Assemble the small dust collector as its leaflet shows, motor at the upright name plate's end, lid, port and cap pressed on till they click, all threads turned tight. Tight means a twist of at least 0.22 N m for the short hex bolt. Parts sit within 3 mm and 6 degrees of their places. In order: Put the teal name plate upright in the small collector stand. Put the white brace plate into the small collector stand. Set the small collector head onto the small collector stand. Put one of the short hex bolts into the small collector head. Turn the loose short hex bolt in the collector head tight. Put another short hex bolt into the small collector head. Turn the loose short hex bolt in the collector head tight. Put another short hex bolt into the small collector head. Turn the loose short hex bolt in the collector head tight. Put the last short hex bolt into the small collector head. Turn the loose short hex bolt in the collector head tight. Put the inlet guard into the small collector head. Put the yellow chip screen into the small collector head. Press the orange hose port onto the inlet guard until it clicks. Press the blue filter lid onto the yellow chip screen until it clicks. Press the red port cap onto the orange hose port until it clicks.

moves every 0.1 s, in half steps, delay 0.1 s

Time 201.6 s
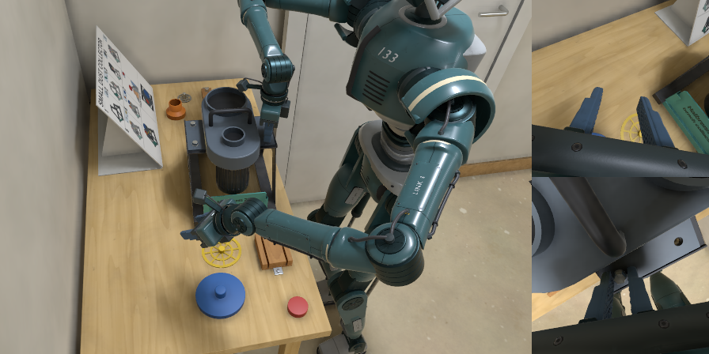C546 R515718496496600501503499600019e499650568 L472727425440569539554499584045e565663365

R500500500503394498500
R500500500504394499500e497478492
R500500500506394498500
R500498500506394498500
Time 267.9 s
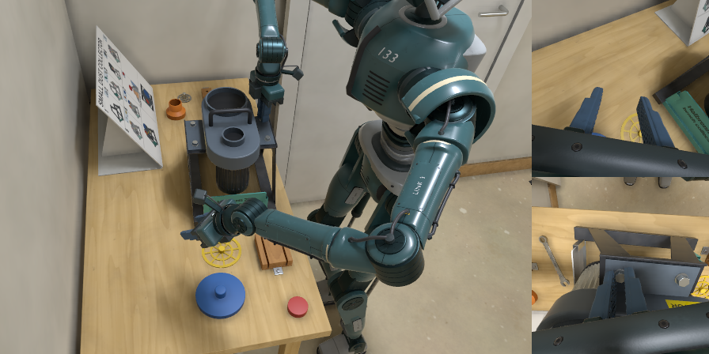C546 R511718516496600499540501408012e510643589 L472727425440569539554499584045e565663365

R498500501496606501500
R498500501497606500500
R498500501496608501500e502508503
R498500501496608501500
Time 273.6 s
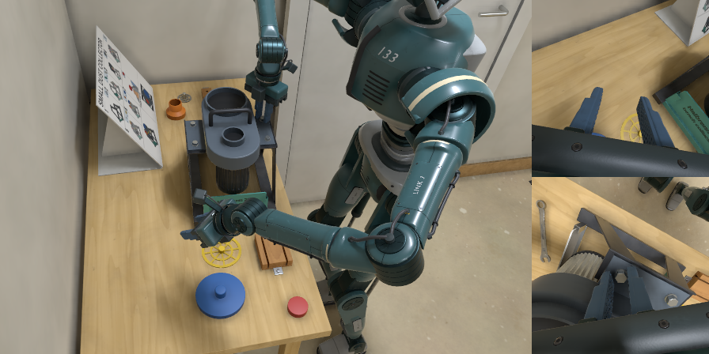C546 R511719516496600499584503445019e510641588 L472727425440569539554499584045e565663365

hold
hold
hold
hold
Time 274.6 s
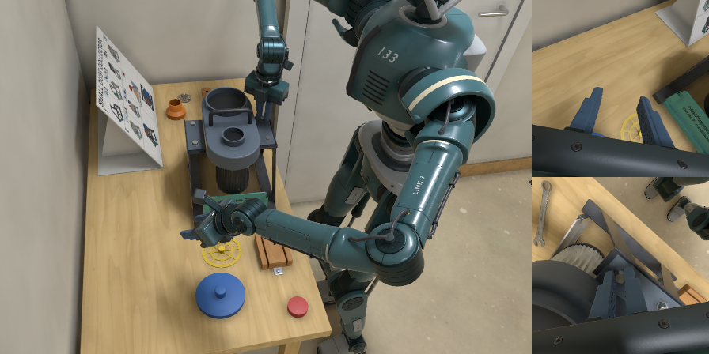C546 R511719516495600499591504458012e509641588 L472727425440569539554499584045e565663365

R500500500499546498500
R498500501497574500500
R498500501496594501500
R498500501496604501500e502506503
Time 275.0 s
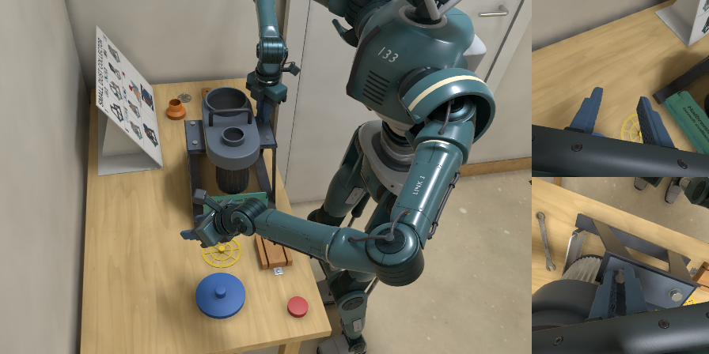C546 R511719516496600499564502424012e510641588 L472727425440569539554499584045e565663365

R498500501497606500500
R498500501497606500500
R498500501496606501500
R498500501496606501500
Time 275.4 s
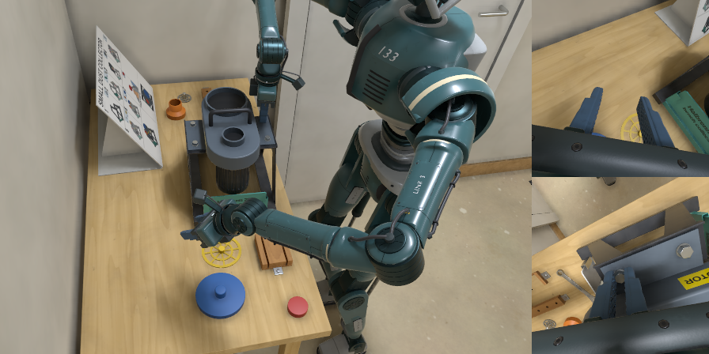C546 R511719516496600499490499401012e510644589 L472727425440569539554499584045e565663365

R498500501494606499500e503504505
R498500501494606499500
R498498501497606500500
R498498501497606500500
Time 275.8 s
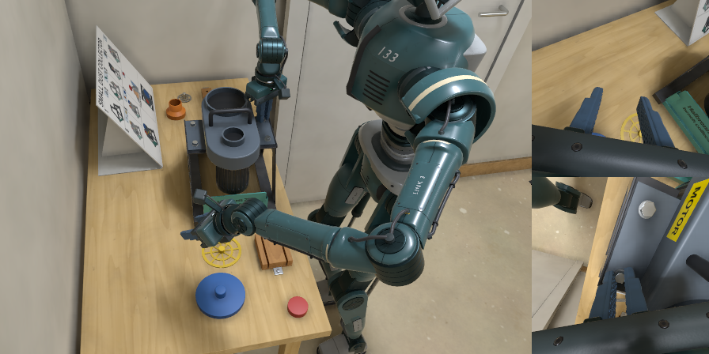C546 R511719516496600499421496438012e510646590 L472727425440569539554499584045e565663365

R498498501496606501500
R498498501496606501500
R498498501496606501500e503506505
R498498501497608500500
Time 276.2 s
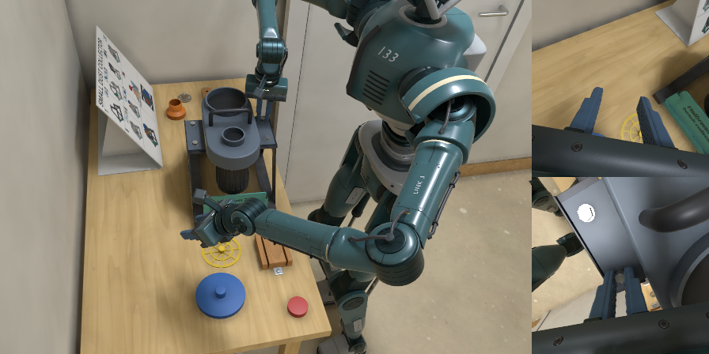C546 R511719516496600499401497514012e511649591 L472727425440569539554499584045e565663365

R498498501497606500500
R500498503497606500500
R498498501496606501500e503506500
R498498501497606500500
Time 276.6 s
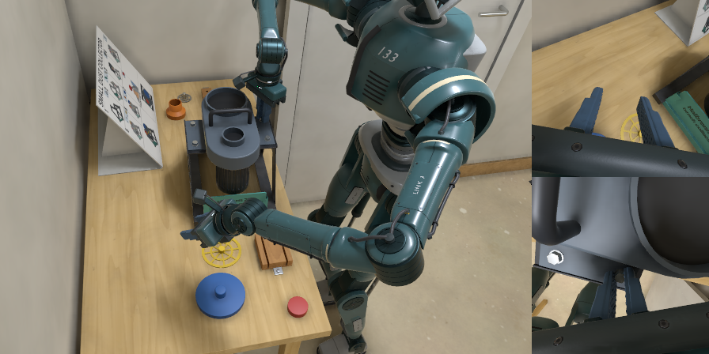C546 R511719516496600499434499575012e512651591 L472727425440569539554499584045e565663365

R498498501497606500500
R498498501497606500500
R498498501496606501500e503506500
R498498501496606501500
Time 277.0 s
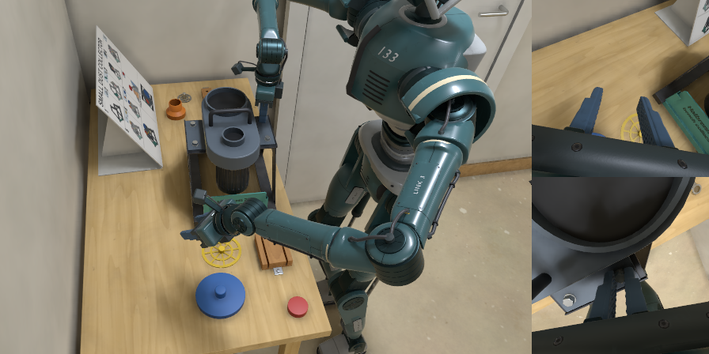C546 R511719516496600499508501600012e512654591 L472727425440569539554499584045e565663365

R498498501496602501500
R498498501497584500500
R498498501497560500510
R498498501498534501507
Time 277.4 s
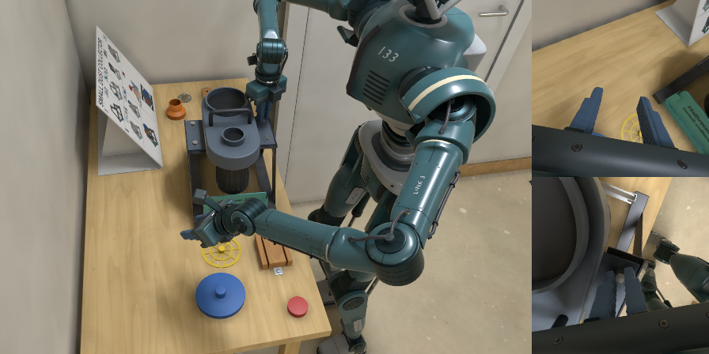C546 R511719516496600499576504565012e513656592 L472727425440569539554499584045e565663365

hold
R502500499
hold
hold
hold
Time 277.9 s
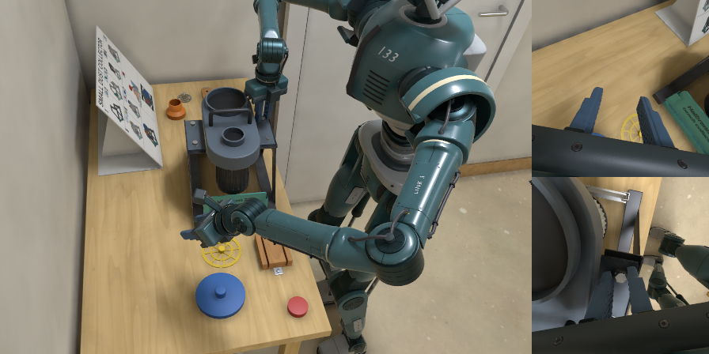C546 R511719516495600499582505557019e513656592 L472727425440569539554499584045e565663365

R500500500502478499500e496490498
R500500500502452499500
R500500500503426500500
R500500500504404502500
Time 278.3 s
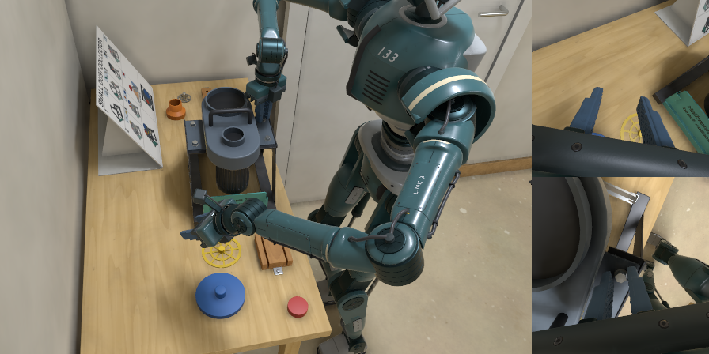C546 R511719516496600499565504576019e513655592 L472727425440569539554499584045e565663365

R500500500504396502500e496486498
R500500500504394499500
R500500500504394499500
R500500500503392500500
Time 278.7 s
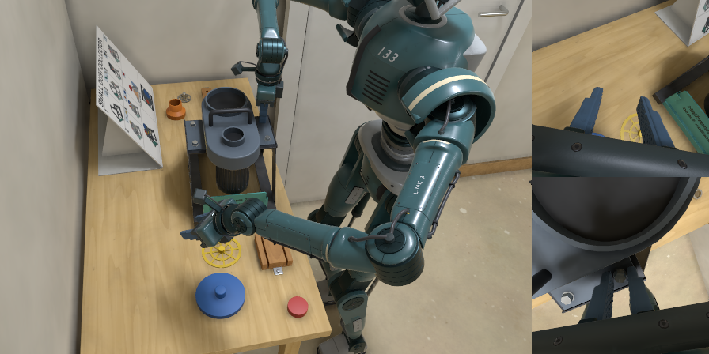C546 R511719516496600499503501600019e512653591 L472727425440569539554499584045e565663365

R500500500503394500500e498486501
R500500500504394502500
R500500500504392502500
R500500500504394499500
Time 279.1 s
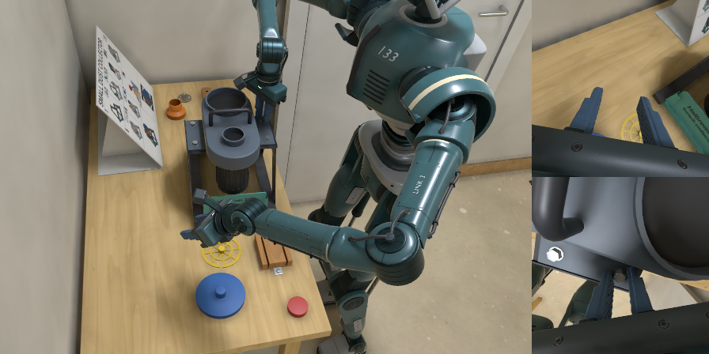C546 R511719516495600499423497564019e512650591 L472727425440569539554499584045e565663365

R500500500504394499500e496486498
R500500500503394500500
R500498500503392500500
R500500500506392501500e495486496
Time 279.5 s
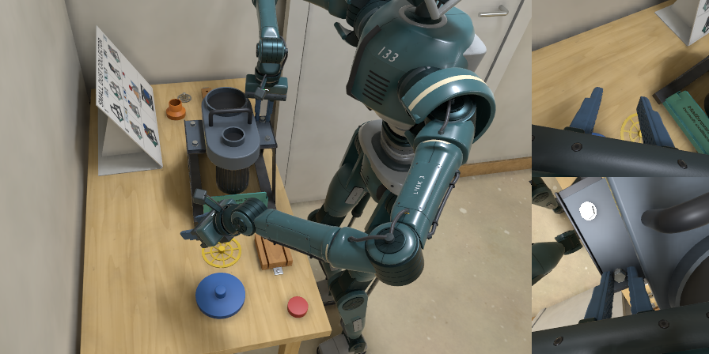C546 R511719516496600499401496489019e511648591 L472727425440569539554499584045e565663365

R500500500504394502500
R500500500503394500500
R500500500504394499500
R500500500506394501500e494486495
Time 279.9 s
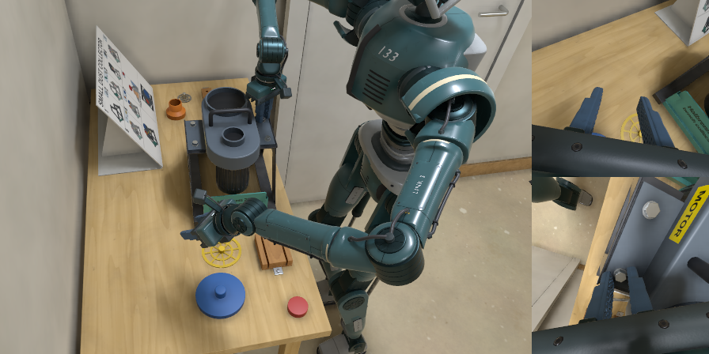C546 R511719516496600499439496421019e511646590 L472727425440569539554499584045e565663365

R500500500503394500500
R500500500503394500500
R500500500506394501500
R500500500506392501500e495486493
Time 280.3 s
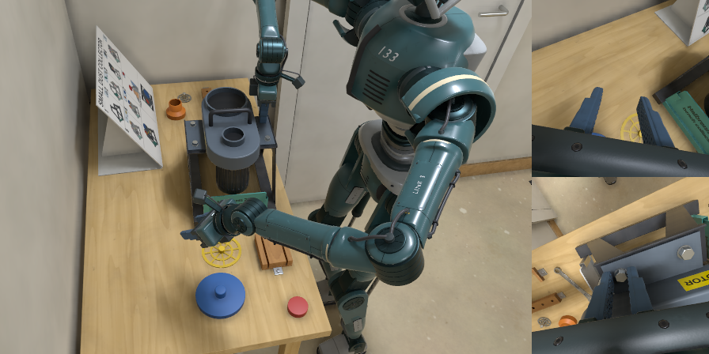C546 R511719516496600499515499401019e510644590 L472727425440569539554499584045e565663365

R500500500504394499500
R502500499503398500500
R500500500503416500500e498486497
R500500500503440500481
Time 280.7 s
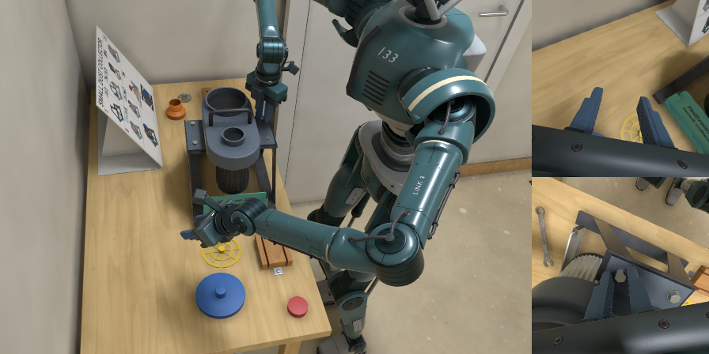C546 R511719516496600499580503440019e510642589 L472727425440569539554499584045e565663365

R500498500501468502500
R500500500500490500500
hold
hold
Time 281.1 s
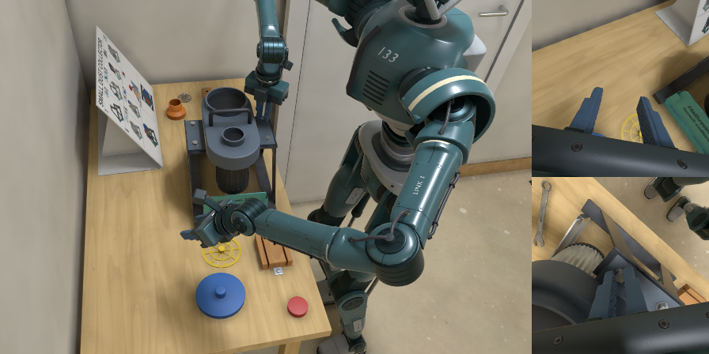C546 R511719516496600499591504458012e509640588 L472727425440569539554499584045e565663365

R500500500500500500500
R500500500500504500500
R498500501500522500500
R498500501499546498500
R498500501497576500500
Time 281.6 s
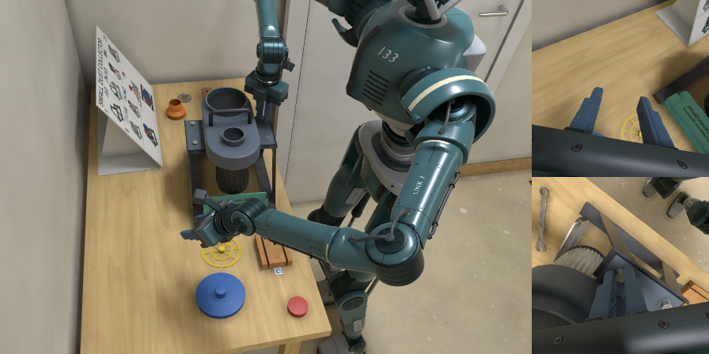C546 R511719516496600499585503448012e509640588 L472727425440569539554499584045e565663365

R498500501496598501500
R498500501496606501500e502506503
R498500501497608500500
R498500501496608498500
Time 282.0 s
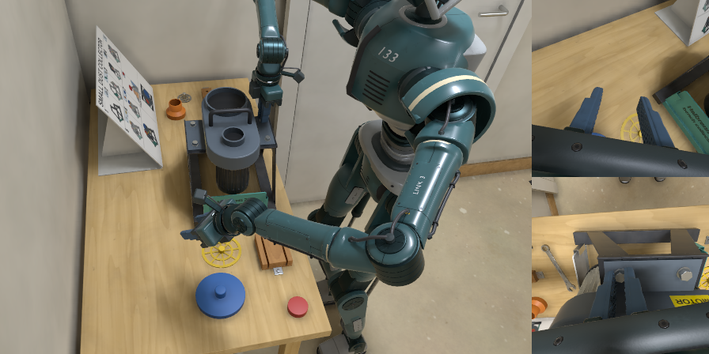C546 R511719516496600499538501408012e510642589 L472727425440569539554499584045e565663365

R498500501494610499500
R498500501496608501500
R498500501496610501500e503508505
R498500501496608501500
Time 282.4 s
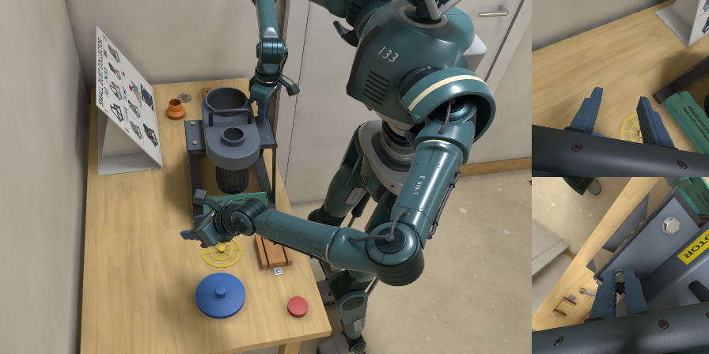C546 R511719516496600499450497413012e510645590 L472727425440569539554499584045e565663365

R498500501496608501500
R498500501496608501500
R498500501496608501500e502504503
R498500501496608501500
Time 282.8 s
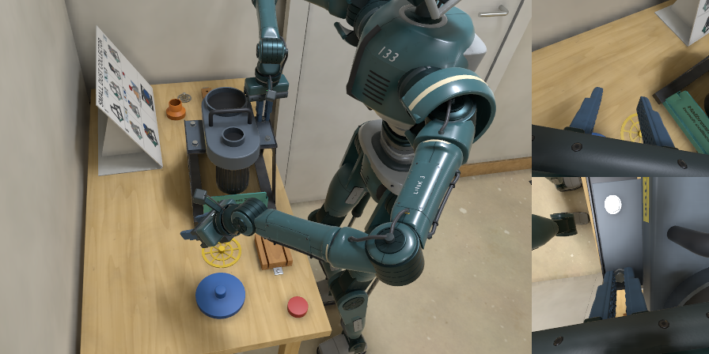C546 R511719516496600499403496478012e511648590 L472727425440569539554499584045e565663365

R498498501496604501500
R498498501497586500500
R498498501497562500500
R498498501498534501500
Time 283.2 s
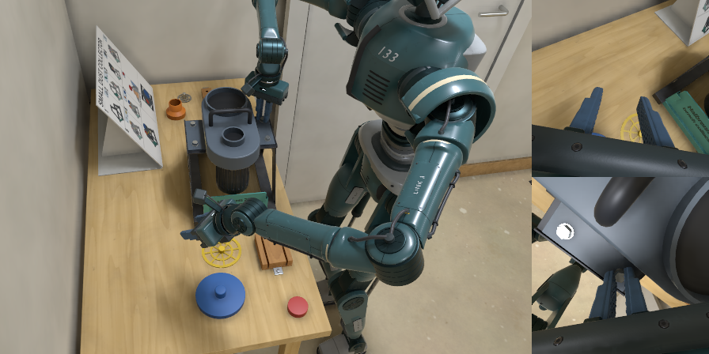C546 R511719516496600499411497546012e511650591 L472727425440569539554499584045e565663365

hold
hold
R498498501500506500500
R498498501500512500500
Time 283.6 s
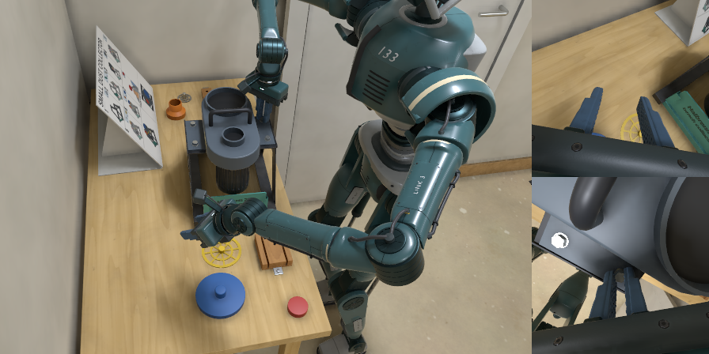C546 R511719516496600499416497554012e512650591 L472727425440569539554499584045e565663365

R498498501500520500500
R498498501500524500500
R498498501498526501500
R498498501498528501500
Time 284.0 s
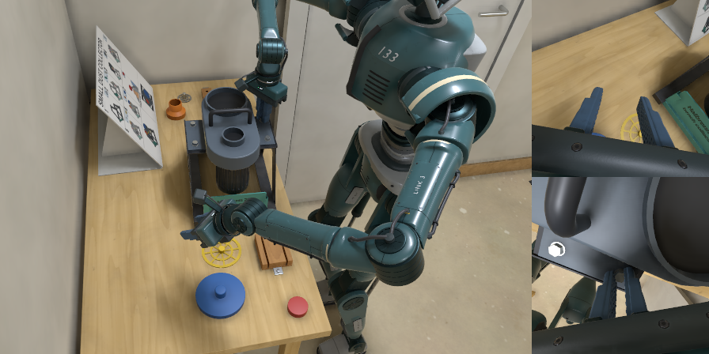C546 R511719516496600499426498567012e512651591 L472727425440569539554499584045e565663365

R498498501500528500500e499498498
R498498501500528500500
R498498501500530500500
R498498501498528501500
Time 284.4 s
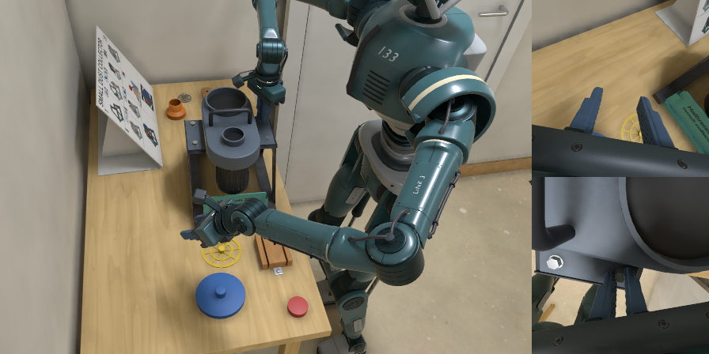C546 R511719516496600499442499582012e512651591 L472727425440569539554499584045e565663365

R498498501498522501500
R498498501500514500500
R498498501500512500500
R500500500500500500500
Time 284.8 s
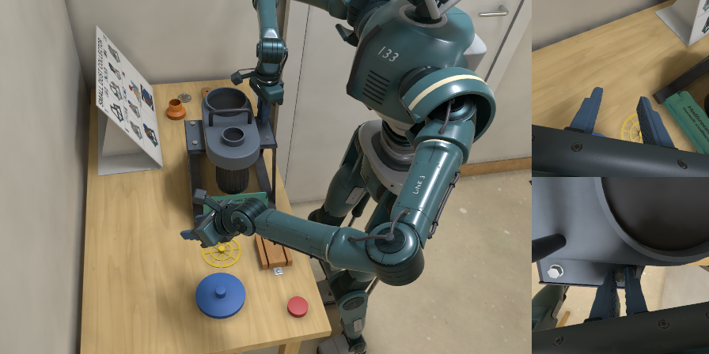C546 R511719516496600499454500589012e512652591 L472727425440569539554499584045e565663365

hold
hold
R500500500500498500500
hold
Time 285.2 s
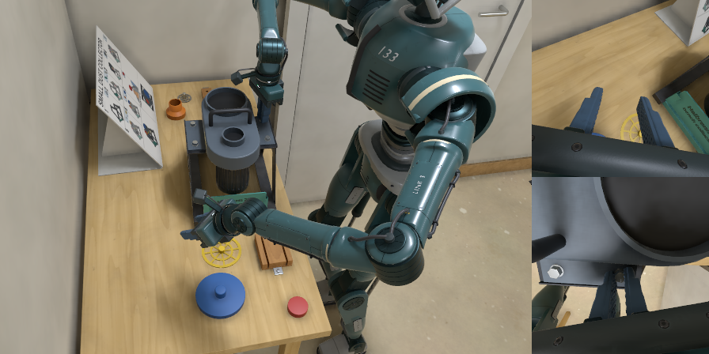C546 R511719516496600498453500588012e512652591 L472727425440569539554499584045e565663365

hold
R500500500500504500500
R500500500500510500500
R500500500500510500500
hold
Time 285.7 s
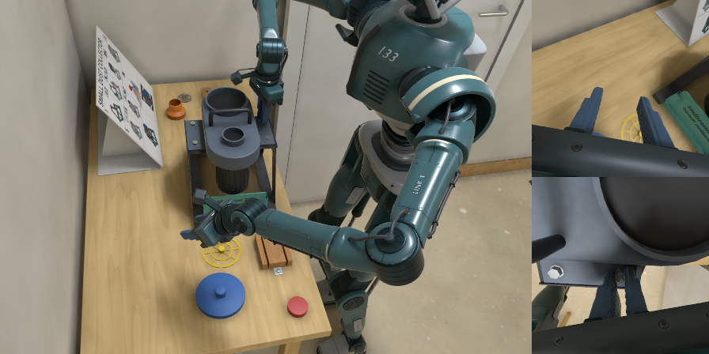C546 R511719516496600498455500589012e512652591 L472727425440569539554499584045e565663365

hold
R500500500500500500510
R500500500500498500507
hold
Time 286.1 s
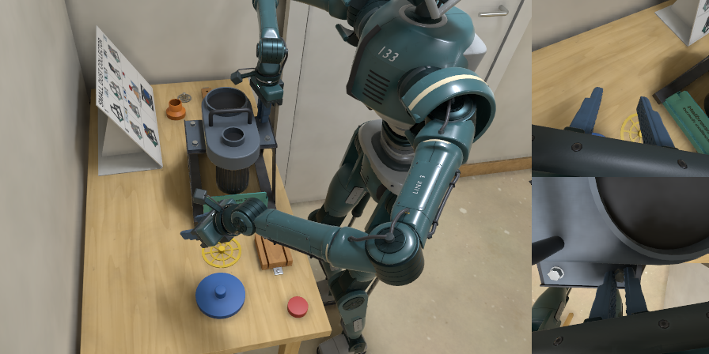C546 R511719516496600499456500590015e512652591 L472727425440569539554499584045e565663365

hold
hold
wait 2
R500494500
R500488500
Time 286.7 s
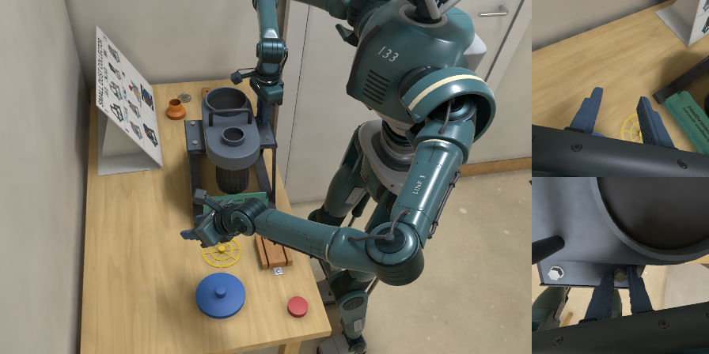C546 R511719516496600499455500590019e512652591 L472727425440569539554499584045e565663365

R500478503
R501472509500500500521
R502472523
R500478542
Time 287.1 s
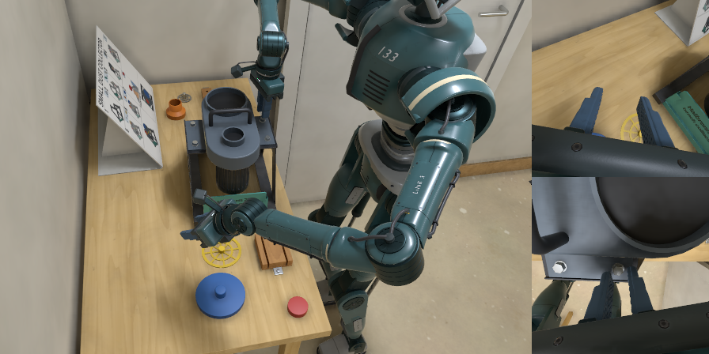C546 R511714517496600498455500590024e513650593 L472727425440569539554499584045e565663365

R493490563
R487504580
R477518586
R467526586
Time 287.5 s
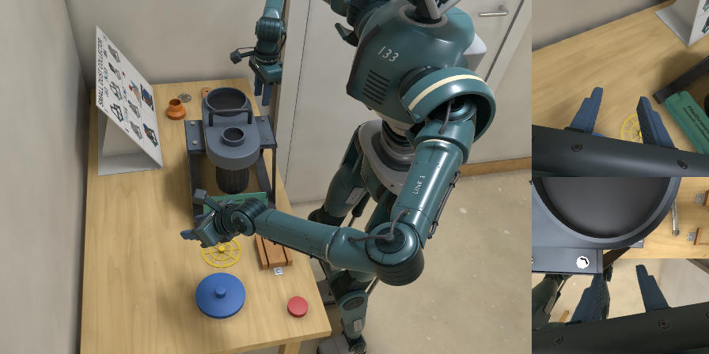C546 R509712532496600498455500590040e525648604 L472727425440569539554499584045e565663365

R454532581
R444536573
R437540563
R434542556498500501500
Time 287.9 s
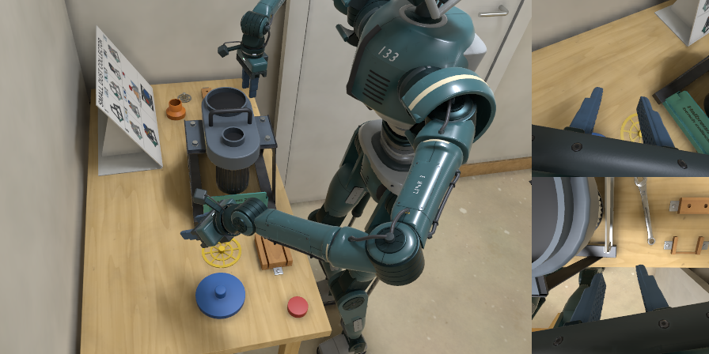C546 R500719547496600498455500590040e538648613 L472727425440569539554499584045e565663365

R435540543494502502500
R441536534488504504500
R450528520481506504500
R460522513475506506500
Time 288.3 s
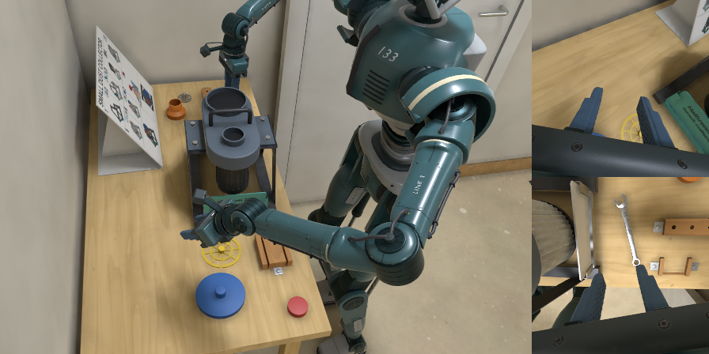C546 R485728558495600492457505590040e538649613 L472727425440569539554499584045e565663365

R462520509469508507500
R464518508467510508500
R464518508469510507500
R462518509469512507500
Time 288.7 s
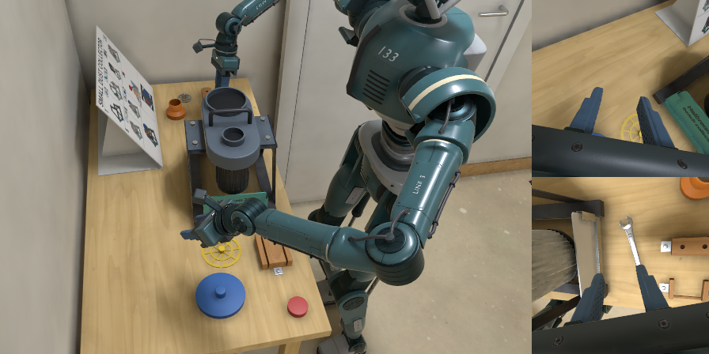C546 R476733560489595470462524589040e541650614 L472727425440569539554499584045e565663365

R460520509469514507500
R458522513469514507500
R454524518471516508500
R448526524475520510500
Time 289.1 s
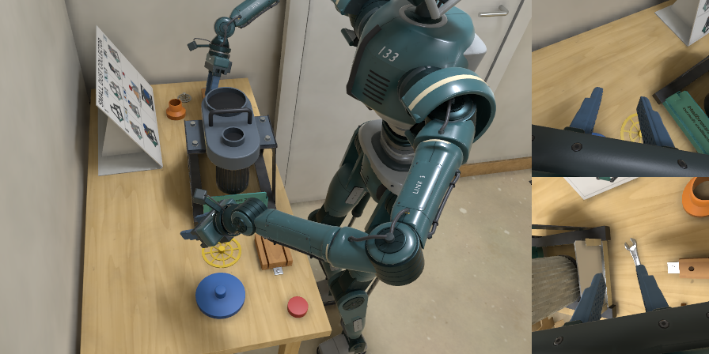C546 R467738563480584450469543585040e540652614 L472727425440569539554499584045e565663365

R444532532479524512500e481522487
R443534540484526511500
R444536549492526513500
R453538555502526513500
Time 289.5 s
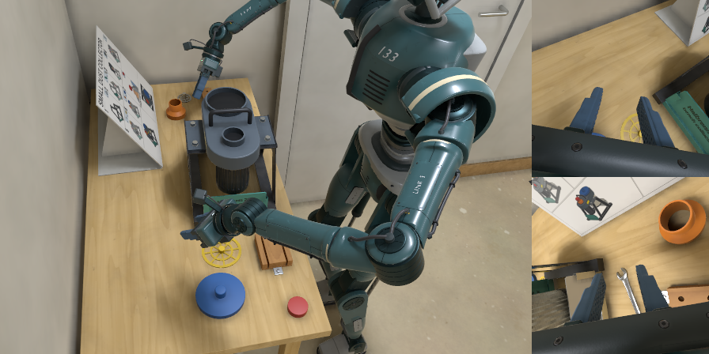C546 R455745571464575444480553583040e536658611 L472727425440569539554499584045e565663365

R463534562512526514500
R473528565520524515500
R485522562523520516500
R494516558526516513500
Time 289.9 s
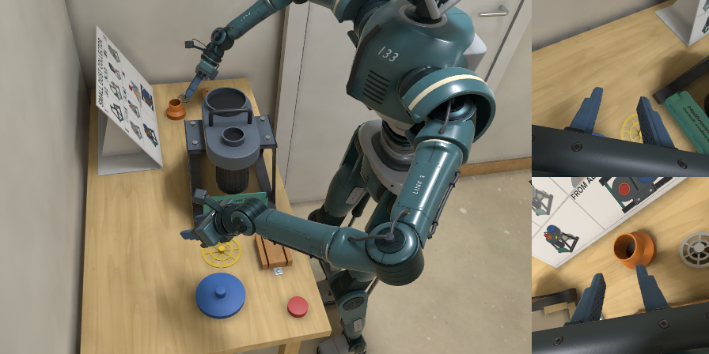C546 R448752585447575459491542590040e535662609 L472727425440569539554499584045e565663365

R502512555529514514500
R504508551529514514500
R507508549531512513500
R508504543531510513500
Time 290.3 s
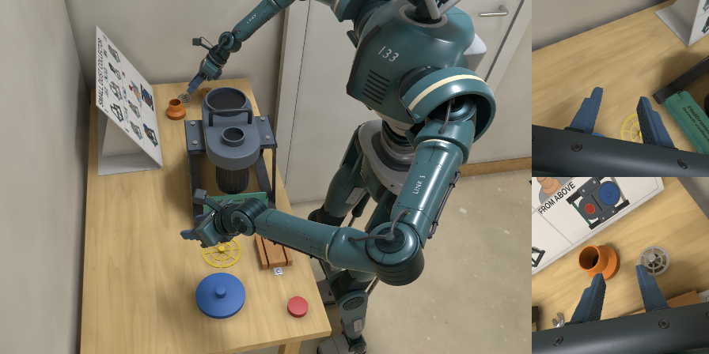C546 R448754596436575482497521598040e537660611 L472727425440569539554499584045e565663365

R507502539527508511500e485476496
R507502534521508510500
R508506526516506506500
R506502515511504505500
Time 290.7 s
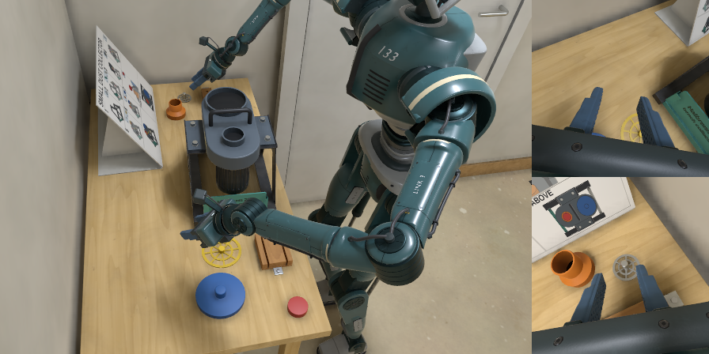C546 R450754604430571500502503600040e535656610 L472727425440569539554499584045e565663365

hold
hold
hold
R494504499
R489510498
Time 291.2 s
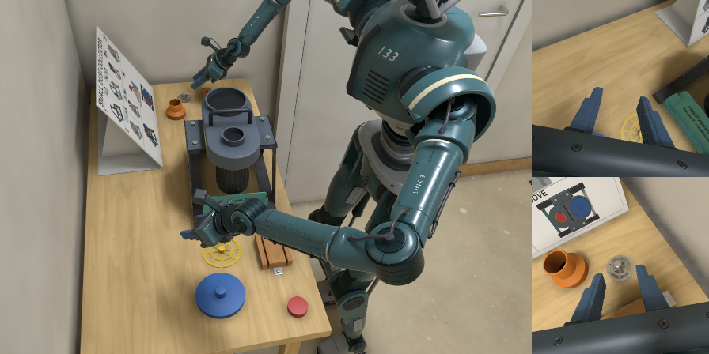C546 R450754606429570503504499600040e534655610 L472727425440569539554499584045e565663365

R483516497
R476522497502500499500
R471528496
R469530495
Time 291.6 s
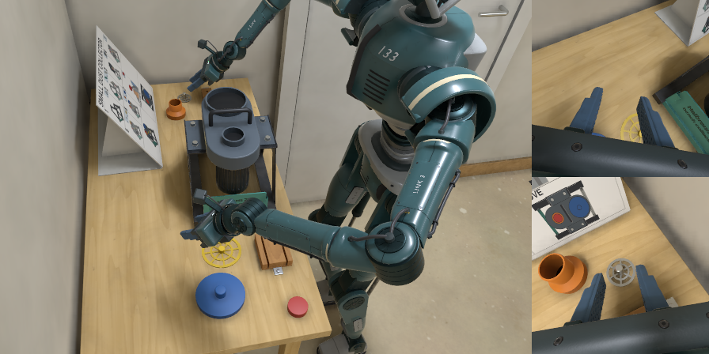C546 R447758605429570503504499600040e531659608 L472727425440569539554499584045e565663365

R476530497
R480528499
R486522500
R493518500
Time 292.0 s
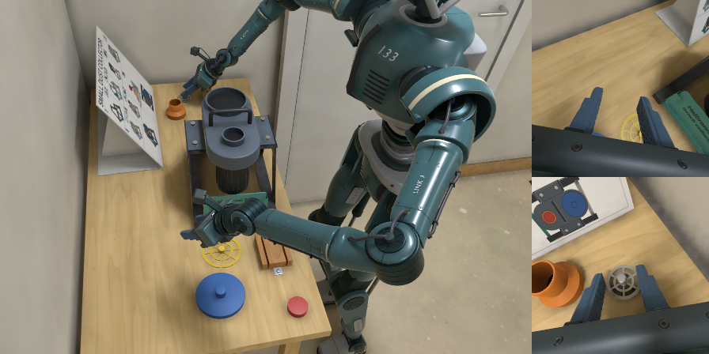C546 R441764604429570503504499600040e527667602 L472727425440569539554499584045e565663365

R496512501
R498508501
hold
hold
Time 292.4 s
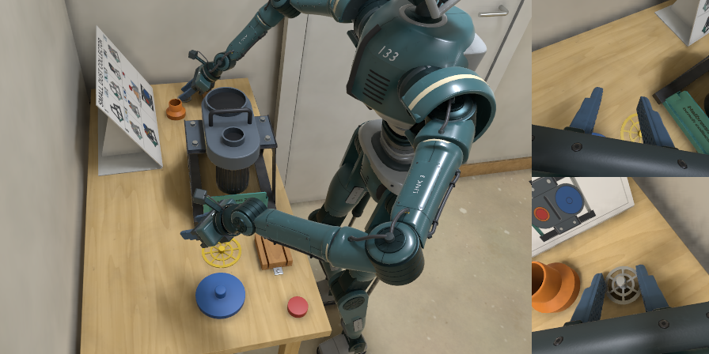C546 R440767604429570503504499600040e527671601 L472727425440569539554499584045e565663365

R499500498500500500460
hold
hold
hold
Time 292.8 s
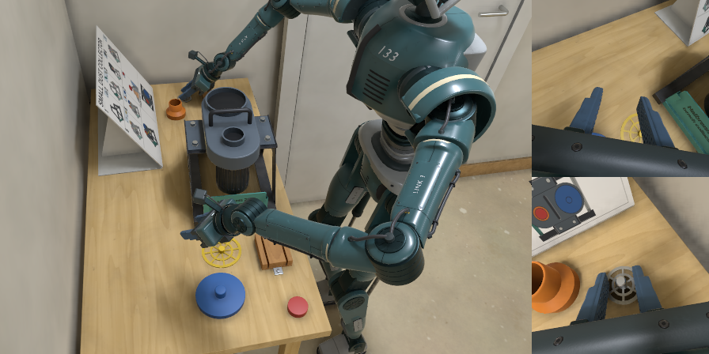C546 R440767604429570503504499600031e527671601 L472727425440569539554499584045e565663365

hold
hold
hold
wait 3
R500494500
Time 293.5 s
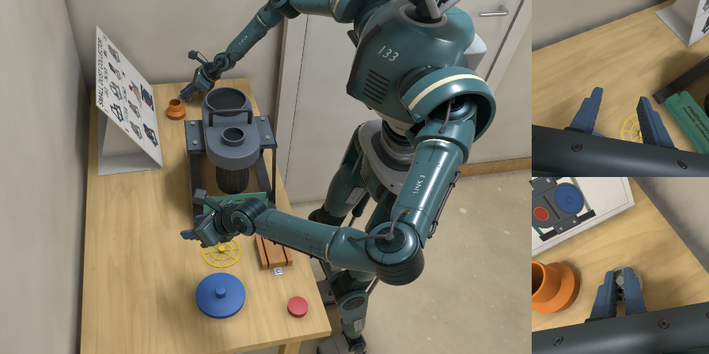C546 R440767604429570503504499600011e527671601 L472727425440569539554499584045e565663365

R500486500
R499474498
R497462495
R491446487
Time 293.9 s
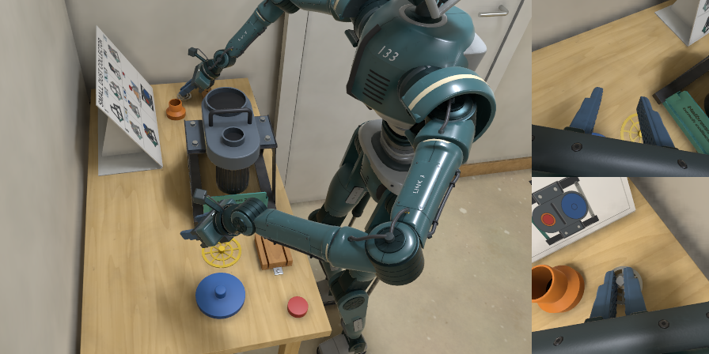C546 R439763604429570503504499600011e527667602 L472727425440569539554499584045e565663365

R486432480
R485422471e490428507
R484416460e495430506
R488416452e500434507
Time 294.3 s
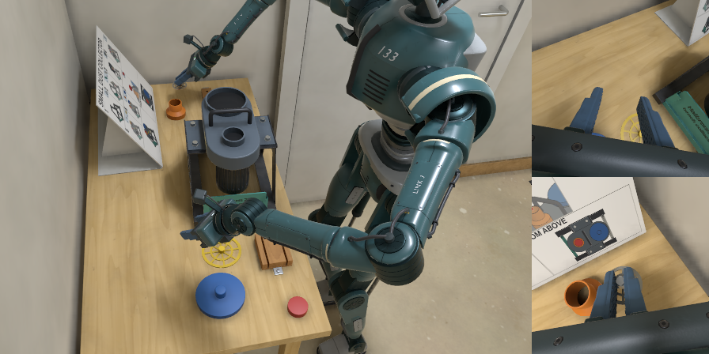C546 R436747599429570503504499600011e524653603 L472727425440569539554499584045e565663365

R491416445e512446511 Le502500499
R499420440e519460513
R506424435e524476517
R512428430500498500500e529492521
